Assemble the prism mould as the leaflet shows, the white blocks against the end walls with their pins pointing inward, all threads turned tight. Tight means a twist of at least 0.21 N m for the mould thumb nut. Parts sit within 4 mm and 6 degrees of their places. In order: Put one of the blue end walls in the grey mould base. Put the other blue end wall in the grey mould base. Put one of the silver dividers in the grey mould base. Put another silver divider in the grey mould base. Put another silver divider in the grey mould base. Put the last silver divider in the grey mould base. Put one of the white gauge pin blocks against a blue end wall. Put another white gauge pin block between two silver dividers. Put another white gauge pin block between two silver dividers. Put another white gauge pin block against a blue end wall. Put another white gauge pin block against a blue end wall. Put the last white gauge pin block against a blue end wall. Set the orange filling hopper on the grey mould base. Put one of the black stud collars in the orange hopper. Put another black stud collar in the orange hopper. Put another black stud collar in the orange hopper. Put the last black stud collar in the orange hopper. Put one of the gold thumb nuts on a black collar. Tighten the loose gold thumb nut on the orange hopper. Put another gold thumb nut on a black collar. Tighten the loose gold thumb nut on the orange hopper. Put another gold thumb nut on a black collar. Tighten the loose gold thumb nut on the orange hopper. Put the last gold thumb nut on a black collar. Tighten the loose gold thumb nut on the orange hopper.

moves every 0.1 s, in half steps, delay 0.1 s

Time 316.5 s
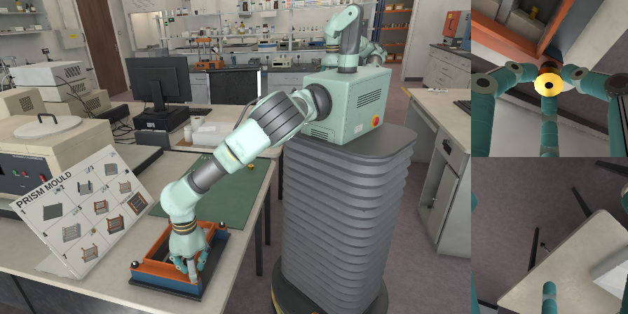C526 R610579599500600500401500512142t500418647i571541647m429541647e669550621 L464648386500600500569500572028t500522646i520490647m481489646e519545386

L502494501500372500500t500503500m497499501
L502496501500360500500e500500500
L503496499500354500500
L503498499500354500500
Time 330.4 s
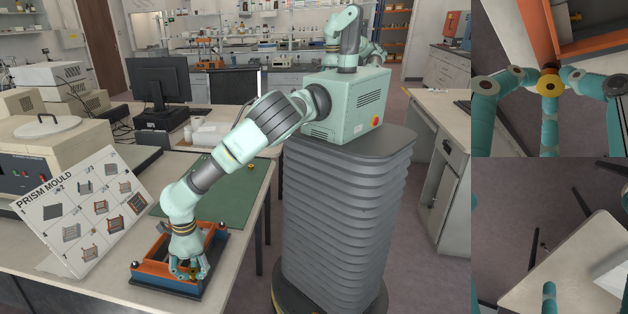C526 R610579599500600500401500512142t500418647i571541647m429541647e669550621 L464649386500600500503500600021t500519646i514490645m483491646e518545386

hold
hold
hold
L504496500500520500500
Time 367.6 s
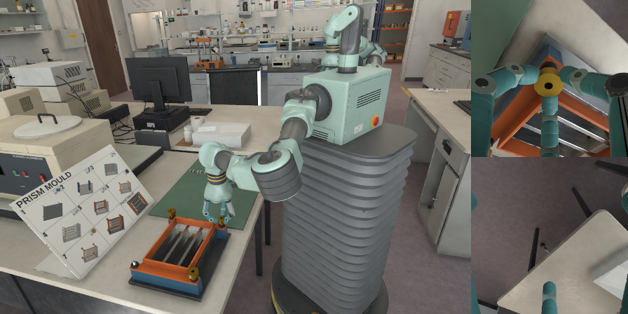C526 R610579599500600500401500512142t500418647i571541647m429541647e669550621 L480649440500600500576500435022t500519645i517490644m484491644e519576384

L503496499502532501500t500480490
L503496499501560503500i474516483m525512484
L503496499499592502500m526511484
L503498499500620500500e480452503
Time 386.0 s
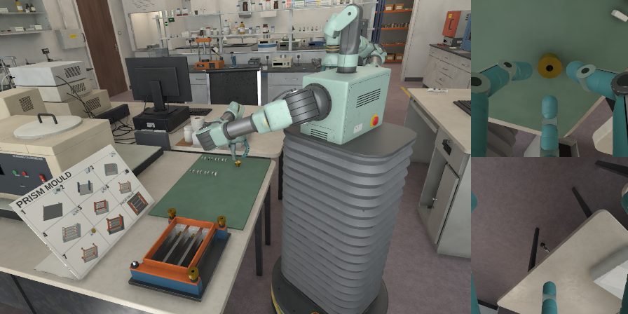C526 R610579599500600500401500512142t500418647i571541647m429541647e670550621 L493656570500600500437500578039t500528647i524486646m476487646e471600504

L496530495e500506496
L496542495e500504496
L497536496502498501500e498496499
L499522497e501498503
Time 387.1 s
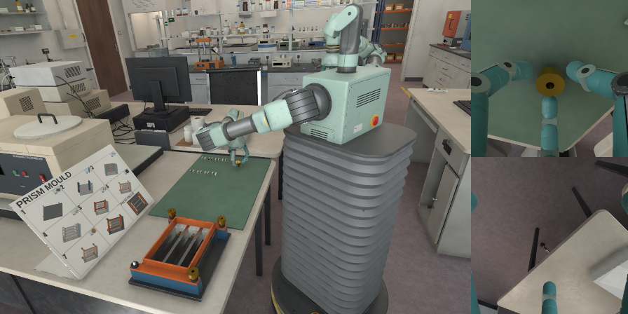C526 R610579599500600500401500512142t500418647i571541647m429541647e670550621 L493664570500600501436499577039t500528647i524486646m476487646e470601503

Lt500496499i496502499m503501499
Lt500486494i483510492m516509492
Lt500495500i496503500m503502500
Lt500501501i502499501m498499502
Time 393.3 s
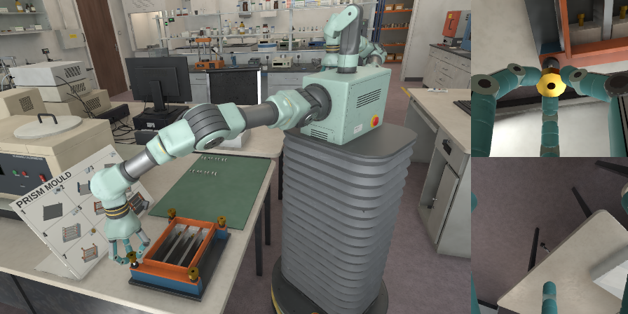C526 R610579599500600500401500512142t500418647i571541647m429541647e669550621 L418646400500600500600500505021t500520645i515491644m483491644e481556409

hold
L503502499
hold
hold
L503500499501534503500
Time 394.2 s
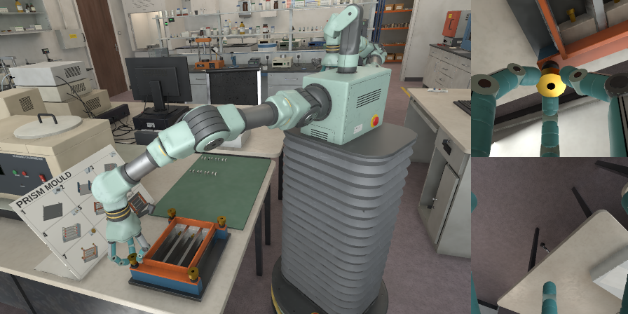C526 R610579599500600500401500512142t500418647i571541647m429541647e669550621 L418648400500600500596500473021t500520645i515491644m483491644e480557410

L503500499500648500500
L501500498499648502500e503508495
L501500498499650502500t500472482i471521475
L501500498502650501500
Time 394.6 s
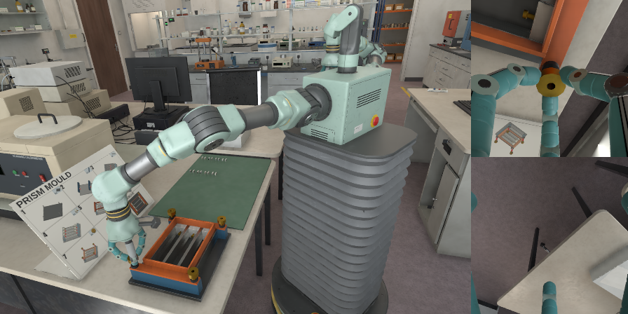C526 R610579599500600500401500512142t500418647i571541647m429541647e669550621 L419648400501600500542499409021t500519645i515491644m483491644e480557410

L501500498502650501500
L501500498500648500500
L500500500499648502500
L500500500499650502500
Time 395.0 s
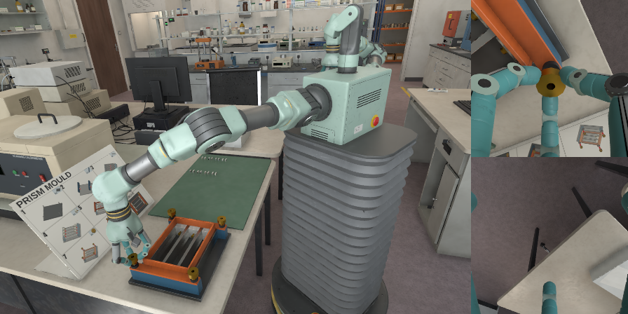C526 R610579599500600500401500512142t500418647i571541647m429541647e669550621 L419648400501600500456500410021t500519644i516491644m483491644e481558409

L500500500502650501500
L500500500502650501500
L500500500500650500500
L500500500500648500500e501508498
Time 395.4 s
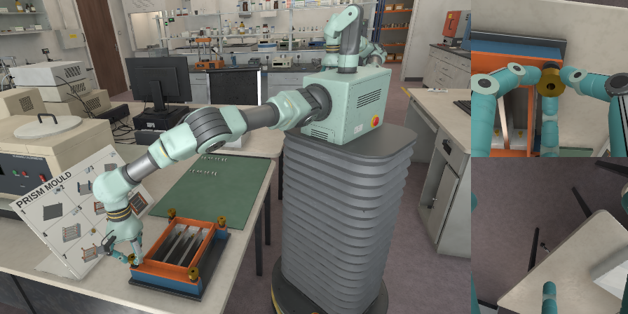C526 R610579599500600500401500512142t500418647i571541647m429541647e669550621 L419648400500600500403500478021t500519644i516491644m483491644e481558409

L501500503500648500500
L501500503500648500500
L501500503500650500500
L501500503500648500500
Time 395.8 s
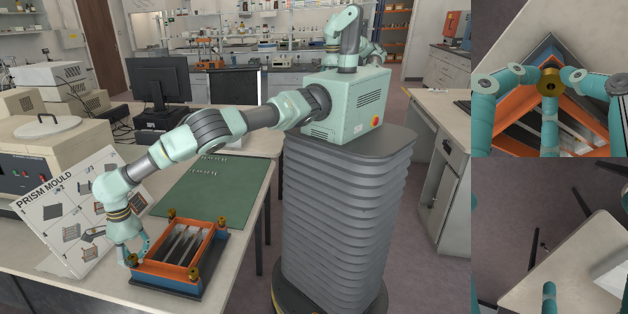C526 R610579599500600500401500512142t500418647i571541647m429541647e669550621 L418648400500600499421500562021t500519644i516491644m483491644e481558408

L502500501500648500500
L504500502500648500500
L504500502500646500500e499510497
L504500502500628500500
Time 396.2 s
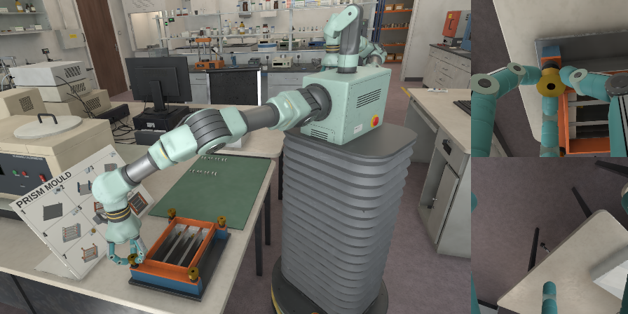C526 R610579599500600500401500512142t500418647i571541647m429541647e669550621 L418648400499600500498500600021t500519645i516492644m483491644e481558408

L504500502500602500500
L504500500500564500500
hold
Lt500473484i470520476m531520475
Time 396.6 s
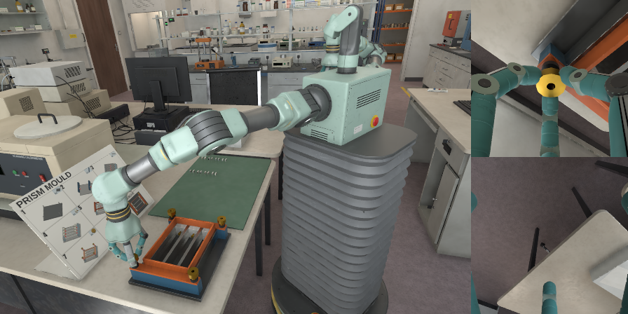C526 R610579599500600500401500512142t500418647i571541647m429541647e669551621 L418648400499600500560500580021t500519644i516492644m483491644e482559408

L504500500500502500500
hold
Lt500479488i476516483m524517483
L504498500t500492497i491506496m509506496
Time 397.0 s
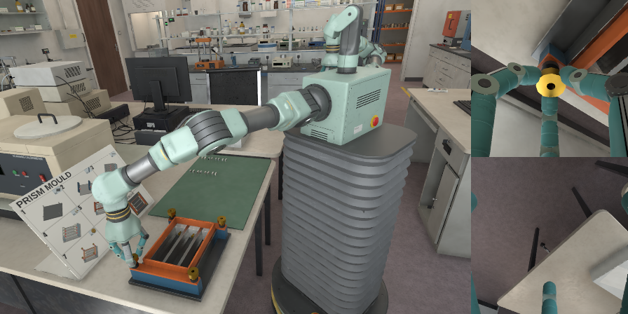C526 R610579599500600500401500512142t500418647i571541647m429541647e669551621 L418648400500600500563500578021t500519645i516491644m484491644e482559408

Lt500501500i501500500m499500500
L504496500500496500500t500502500i501499500m498499500
L504498500500488500500t500503500i502499500m497499500
L504496500501462498500t500503500i502499500m497499500
L503496499500434500500t500503500i502499500
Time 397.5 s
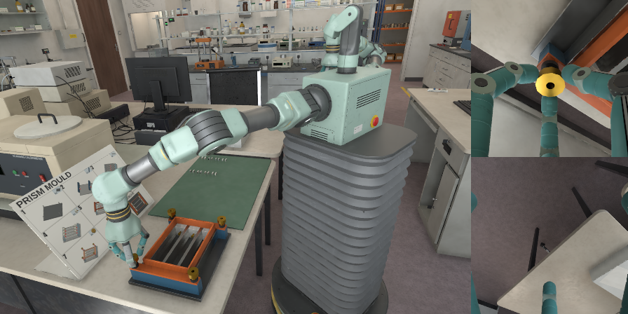C526 R610579599500600500401500512142t500418647i571541647m429541647e669551621 L418648400500600500560500580028t500523645i519490645m481489645e482559408

L503494499500402500500t500501500
L502494501500382500500t500502500i503498500m498499500
L502494501500368500500t500503501i504497501m497498501
L503496499500364500500i504497501m496497501e498504499
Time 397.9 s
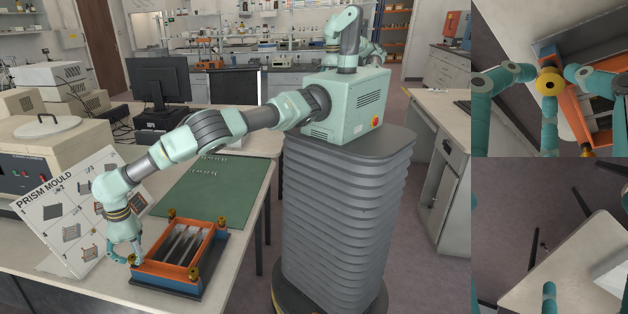C526 R610579599500600500401500512142t500418647i571541647m429541647e669551621 L418648400500600500506500600033t500525645i521488645m479488645e482558408

L504498500500362500500t500503501
L504498500500364500500m498498501
L504498500500364500500
L503496499500364500500
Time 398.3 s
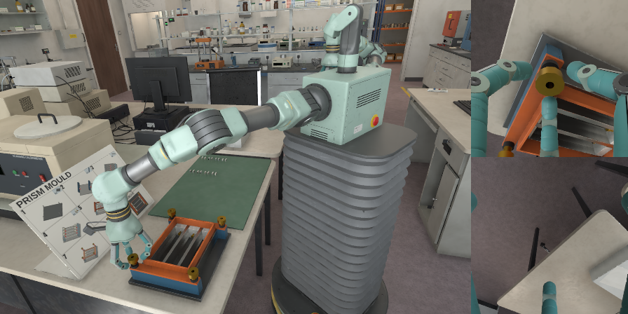C526 R610579599500600500401500512142t500418647i571541647m429541647e669550621 L419648400500600500430500572041t500529646i524486646m475486646e482558408

L502496501500362500500
L502496501500362500500
L502496501500362500500i501499500
L503496499500364500500
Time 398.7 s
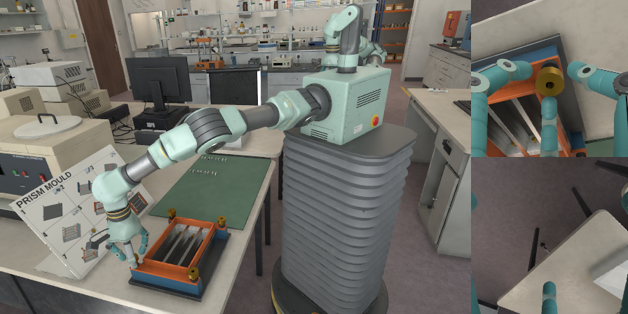C526 R610579599500600500401500512142t500418647i571541647m429541647e669550621 L419648400500600500400500497041t500529646i524486646m475485646e481558408

L503496499500364500500e500502500
L503496499500364500500
L502496501500362500500
L503498499500362500500
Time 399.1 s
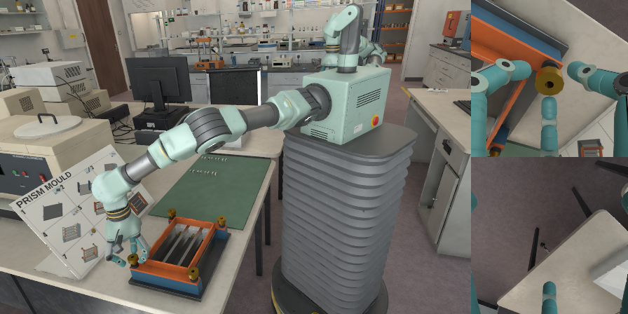C526 R610579599500600500401500512142t500418647i571541647m429541647e669550621 L418648400500600500434500425042t500529646i525485646m475485646e481557408

L502498501500362500500
L502498501500364500500
L503496499500364500500
L503496499500364500500e497504501
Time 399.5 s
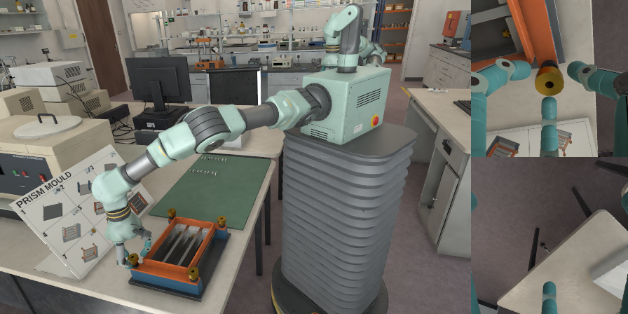C526 R610579599500600500401500512142t500418647i571541647m429541647e669550621 L418648400500600500511500401042t500529646i525485646m475485646e481557409

L503496499500362500500
L503498499500362500500
L503498499500362500500
L503498499500366500500
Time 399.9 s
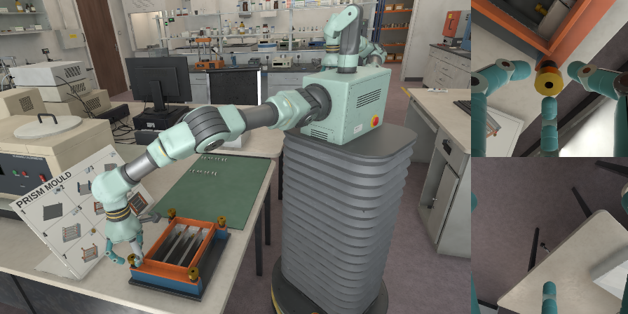C526 R610579599500600500401500512142t500418647i571541647m429541647e669550621 L418648400500600500581500441042t500529646i525485646m475485646e481557409

L503498499500382500500
L503498499500406500500
L503496499502442501500
L503496499
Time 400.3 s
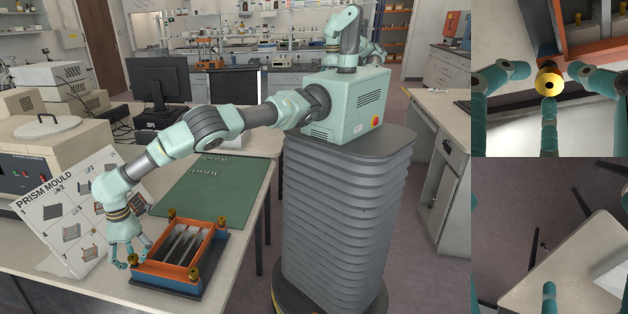C526 R610579599500600500401500512142t500418647i571541647m429541647e669550621 L418648400501600500600500504042t500529646i525485646m475485646e480557410

L503496499499492502500
hold
hold
L503496499500500500500
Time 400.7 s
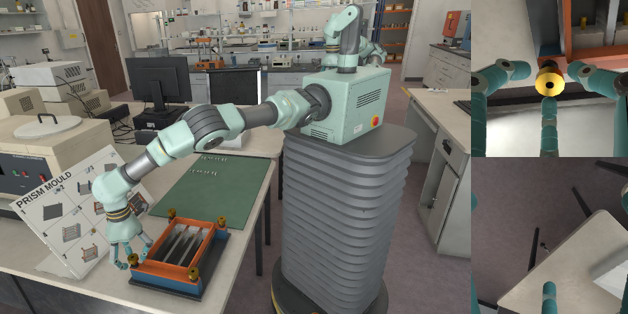C526 R610579599500600500401500512142t500418647i571541647m429541647e669550621 L418648400500600500599500512042t500529646i525485646m475485646e480556410

hold
hold
L504498500500496500500t500497500i497502500m503502500
L504498500500494500500t500489500i491506500m509506500
L504496500500498500500i491506500m509506500
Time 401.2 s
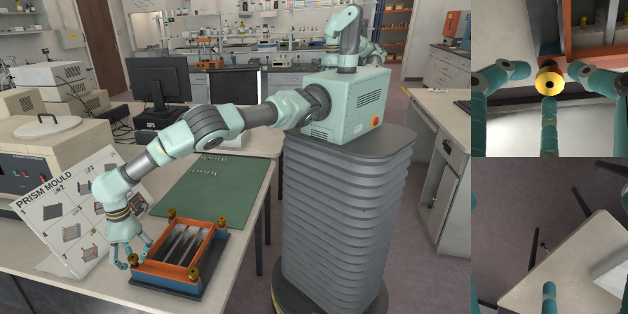C526 R610579599500600500401500512142t500418647i571541647m429541647e669550621 L418648400500600500599500512041t500528646i525485646m475485646e480556410

L503496499500504500500t500498499i497502499m503502499
L503496499500510500500t500489495i485508492m515508492
L503496499500518500500t500479489i474515483m526515483
L503496499500544500500t500473485i467519476m531518477
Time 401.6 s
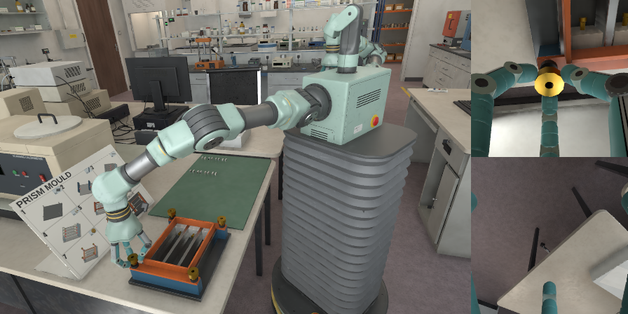C526 R610579599500600500401500512142t500418647i571541647m429541647e669550621 L418648400500600500599500511025t500521645i519489646m483490645e480556410

L503494499500574500500t500480489i475516483m524514484e503510495
L503494499500606500500i477516484m523514485
L503494499501628503500
L503494499501640503500i477517484
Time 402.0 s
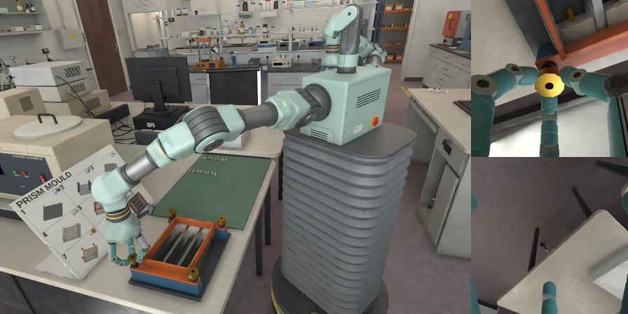C526 R610579599500600500401500512142t500418647i571541647m429541647e669551621 L418648400501600500596499473022t500519645i516489645m484491645e480557409

L504494500500644500500
L504494500500646500500
L504494500500646500500t500478487i474519480m527516481
L504494500500646500500t500475485i471521476m530518477
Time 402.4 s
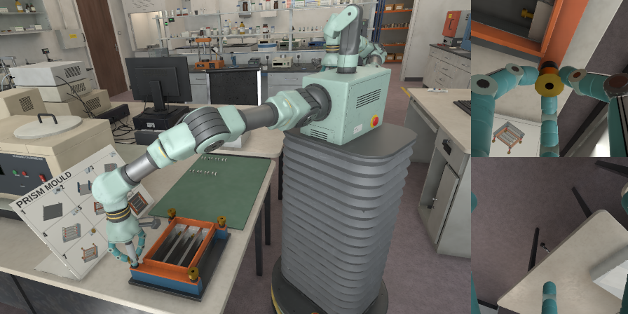C526 R610579599500600500401500512142t500418647i571541647m429541647e669551621 L418648400500600500543500410022t500519645i516489645m484491645e481557409

L504494500499646502500t500472483i468522473m532520474
L504494500499646502500
L505494498500648500500i468523473
L504494497500648500500
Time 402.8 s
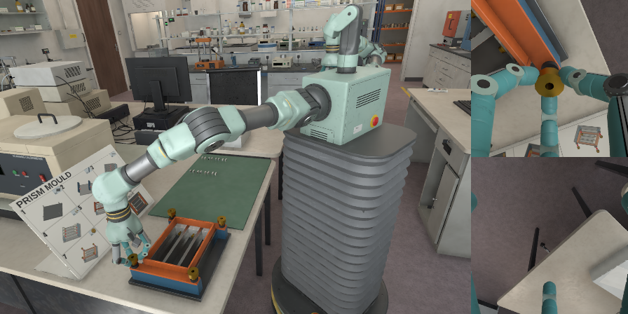C526 R610579599500600500401500512142t500418647i571541647m429541647e670551621 L418648400500600500458500409021t500519645i516489645m484491645e481557409

L504494497500646500500e500512496
L504494497500646500500
L504494497500646500500
L504494497499646502500
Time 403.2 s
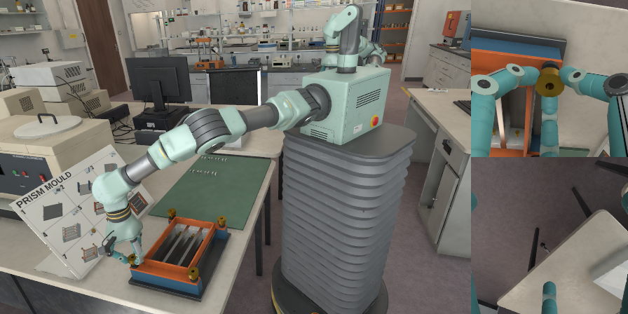C526 R610579599500600500401500512142t500418647i571541647m429541647e670550621 L419648400500600500403500475021t500519645i516489645m484491645e481558408

L504494497499646502500i470523474
L503494499500646500500
L503494499500648500500
L501494498500648500500
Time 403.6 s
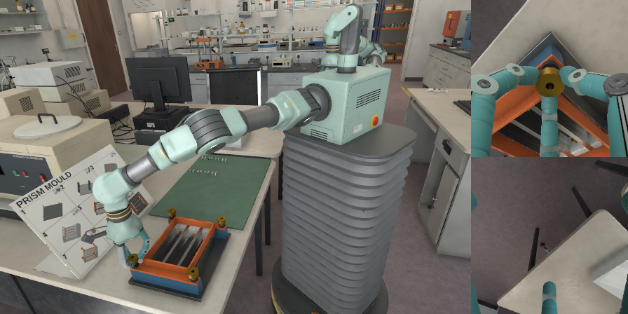C526 R610579599500600500401500512142t500418647i571541647m429541647e670550621 L419648400500600500419500558021t500519645i516490645m484491645e482558408

L501494498502646501500
L501494498500646500500
L503494499499642502500i470524473
L503494499499626502500e503506495
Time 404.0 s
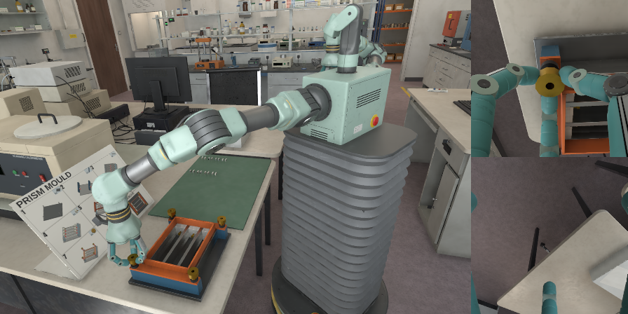C526 R610579599500600500401500512142t500418647i571541647m429541647e669550621 L419649400500600500494500600021t500519645i516490645m484491645e481559408

L503494499500602500500
L503494499500564500500t500477487i474521480m526517481
Lt500480489i479518484m521515485
Lm521515486
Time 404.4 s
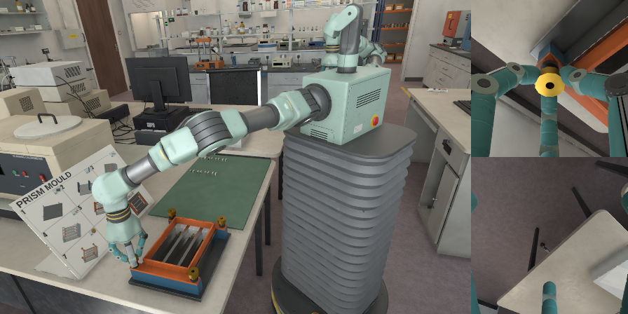C526 R610579599500600500401500512142t500418647i571541647m429541647e669550621 L419649400500600500556500583021t500519645i517491645m485491645e482559408

Li478518484
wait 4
L504492502
hold
hold
Lt500482491i481514488m517513489
L504490502t500494498i493505497m506505497
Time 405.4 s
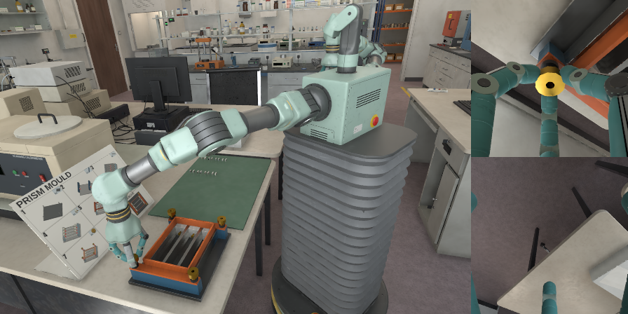C526 R610579599500600500401500512142t500418647i571541647m429541647e670550621 L418648400500600500558500581022t500520645i517491645m485491645e482559407

L504490502502498501500t500501500i501500500m499500500
L504490502502490501500t500502500i502499500m498499500
L504492500500462500500t500503499i502499499m498499499
L504492500500430500500t500504499i503499499m497499499
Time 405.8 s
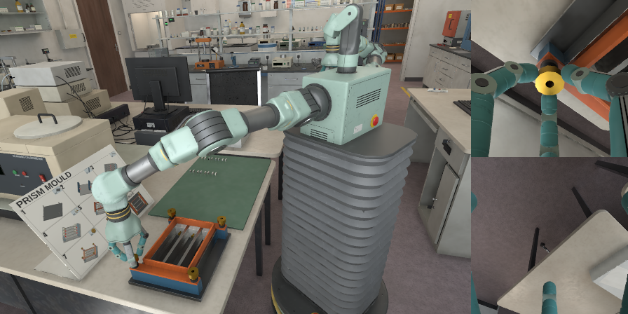C526 R610579599500600500401500512142t500418647i571541647m429541647e670550621 L419648400500600500555500583027t500522646i520490646m482489646e482559407

L503496499500396500500t500503500
L503496499500372500500i502499500m498499500
L503498499500360500500t500501501i502498501m497498501
L503496499500354500500t500502501i502498501m497498501
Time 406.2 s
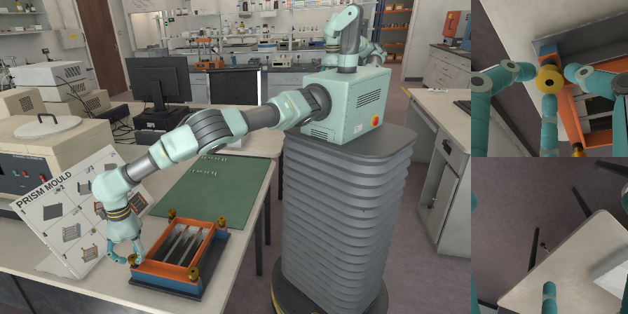C526 R610579599500600500401500512142t500418647i571541647m429541647e669550621 L419647400500600500496500600033t500525645i522489645m480488645e482558407

L503496499500354500500t500502501i502498501m497498501
L503496499500354500500t500502501m497499501e498506499
L504496500500354500500m498499501
L504498502500354500500
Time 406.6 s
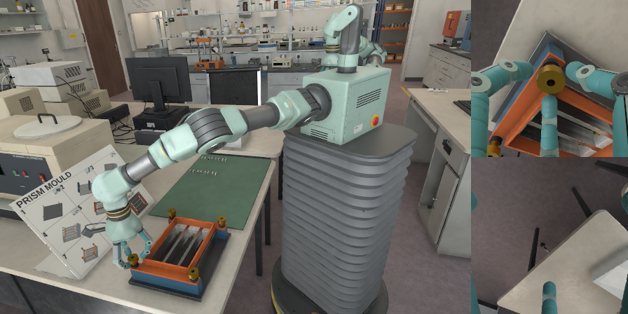C526 R610579599500600500401500512142t500418647i571541647m429541647e669550621 L419647400500600500421500561038t500527647i524487646m476487646e482558408

L504498500500354500500
L502498501500354500500
L502496501500354500500
L502496501500354500500
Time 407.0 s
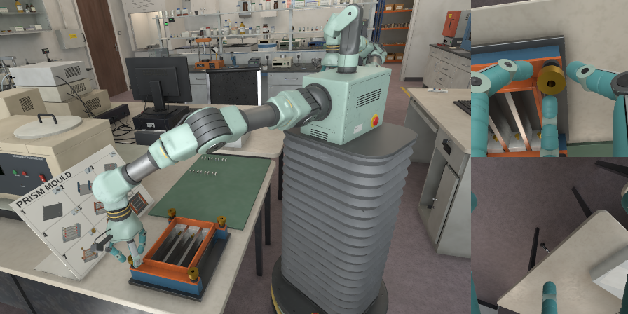C526 R610579599500600500401500512142t500418647i571541647m429541647e669550621 L419647400500600500403500477039t500528647i524487646m476486647e482557408

L502496501500354500500
L503496499500354500500
L503496499500352500500e498506499
L503496499500354500500
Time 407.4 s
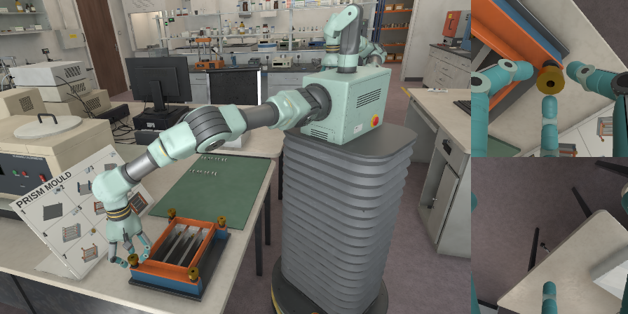C526 R610579599500600500401500512142t500418647i571541647m429541647e669550621 L419647400500600500456500410039t500528647i524487646m476486647e481557409

L502498501500354500500
L503498499500354500500
L503498499500354500500
L503498499500354500500
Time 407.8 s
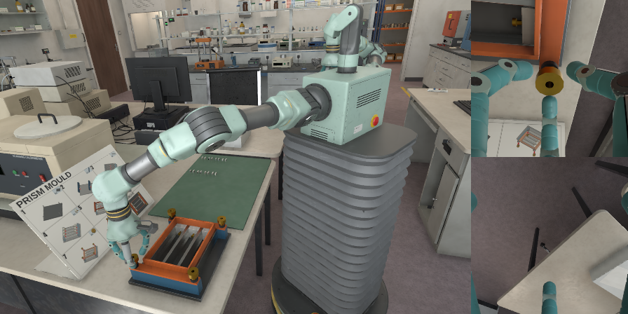C526 R610579599500600500401500512142t500418647i571541647m429541647e669550621 L419648400500600500541500409039t500528647i524487646m476486647e481557409

L503498499500354500500
L503498499500356500500
L503498499500374500500
L503498499500398500500
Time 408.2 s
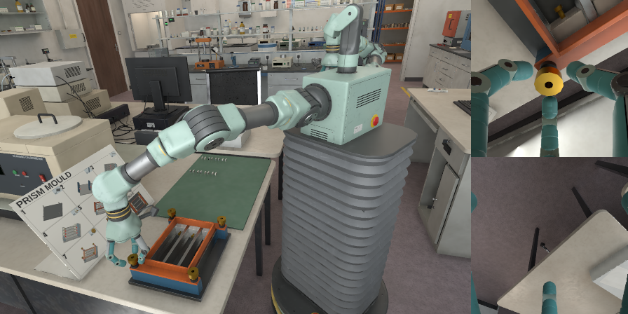C526 R610579599500600500401500512142t500418647i571541647m429541647e669550621 L419648400500600500596500473039t500528647i524487646m476486647e481556409

L503498499500436500500
hold
hold
hold
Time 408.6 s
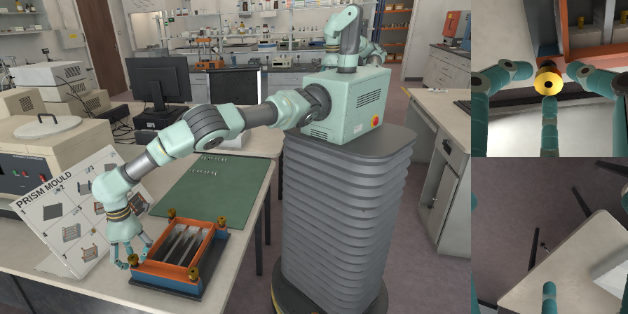C526 R610579599500600500401500512142t500418647i571541647m429541647e669550621 L419648400500600500600500510039t500528647i524487646m476486647e480556410

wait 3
L503498499
hold
hold
L502498501502496501500t500491500i493504500m508504500
L502498501502494501500t500496499i496502499m504502499
L503498499500498500500t500486494i483509492m517510492
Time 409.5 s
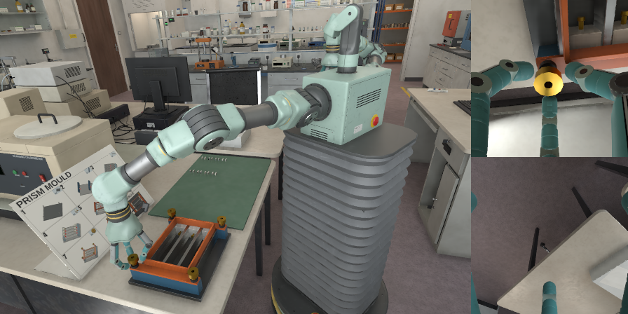C526 R610579599500600500401500512142t500418647i571541647m429541647e669550621 L419648400500600500599500511033t500524647i522488647m479488647e480556410

L503496499499504502500t500495500i496502500m505503500
L503496499499510502500t500501501i501499501m499499501
L503494499500518500500t500491496i486508493m513508493
L503498499500544500500t500478487i471517480m528516480
